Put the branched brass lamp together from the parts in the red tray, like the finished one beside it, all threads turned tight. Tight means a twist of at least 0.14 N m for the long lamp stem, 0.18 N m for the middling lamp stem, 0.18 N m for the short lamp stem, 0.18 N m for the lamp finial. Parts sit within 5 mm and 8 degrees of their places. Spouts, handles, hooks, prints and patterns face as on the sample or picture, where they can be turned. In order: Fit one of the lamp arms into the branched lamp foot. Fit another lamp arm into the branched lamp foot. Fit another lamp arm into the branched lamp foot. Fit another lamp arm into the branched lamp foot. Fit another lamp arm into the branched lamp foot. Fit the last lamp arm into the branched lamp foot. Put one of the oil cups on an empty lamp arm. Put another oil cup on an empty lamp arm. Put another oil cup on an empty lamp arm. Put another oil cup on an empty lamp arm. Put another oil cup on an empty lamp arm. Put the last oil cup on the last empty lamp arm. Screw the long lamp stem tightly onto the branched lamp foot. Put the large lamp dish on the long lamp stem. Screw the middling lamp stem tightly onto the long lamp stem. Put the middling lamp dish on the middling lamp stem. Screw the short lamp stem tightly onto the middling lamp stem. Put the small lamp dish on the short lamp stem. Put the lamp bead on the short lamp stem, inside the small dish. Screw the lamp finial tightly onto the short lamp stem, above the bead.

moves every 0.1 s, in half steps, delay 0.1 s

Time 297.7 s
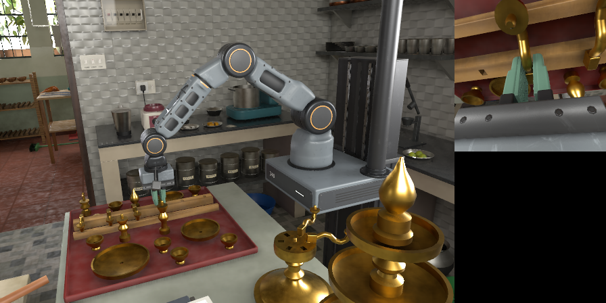C517 R441619503498600505406500465011e505515518

R516386494500504500500
R536388487500508500500
R569416475499514497500
R597448461499520497500
R605474443500526500500
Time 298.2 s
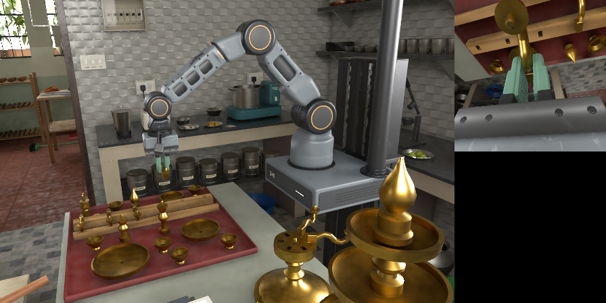C517 R449592500498600505405500470011e520500520

R601488426500526500500
R595494415499526497500
R591492409499526497500
R587492405498526499500
R584492401498526499500
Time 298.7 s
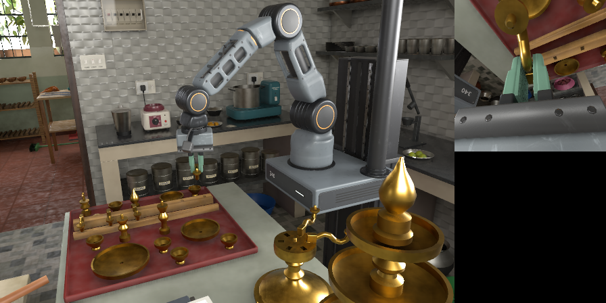C517 R479587479499600505400500496011e539491515

R580494400498526499500
R578494399498526499500
R577492396498526499500
R576492393498526499500
R574492393498526499500
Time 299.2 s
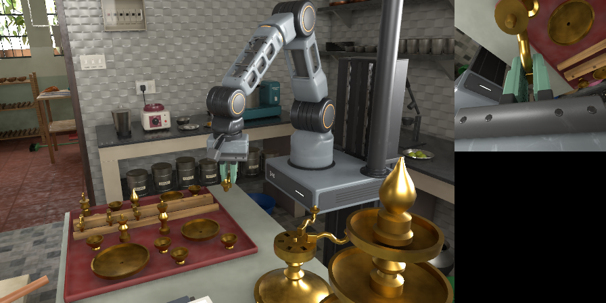C517 R501585452501600504402500520011e546491506

R571494391498526499500
R565494389498526499500
R559494384497526501500
R546494378497526501500
R533500377498526499500
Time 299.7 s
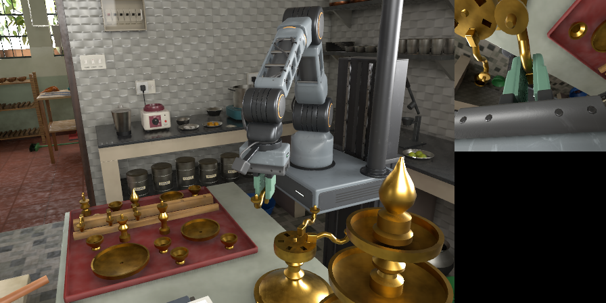C517 R518582426501600503409500541011e548496494

R519518391498524499500
R510538411497518501500
R503544447497510501500
R501542478
R500526496498502499500
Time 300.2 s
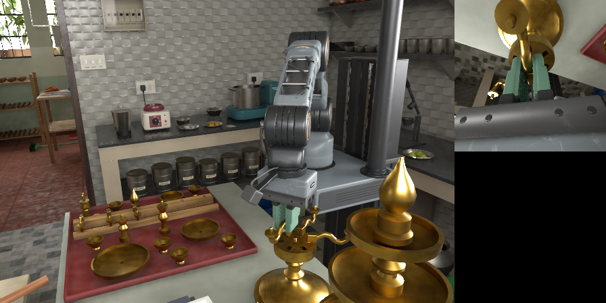C517 R524588401501600503417500556011e547511476

hold
hold
hold
R498502499
R498504499499500502500
R499506497
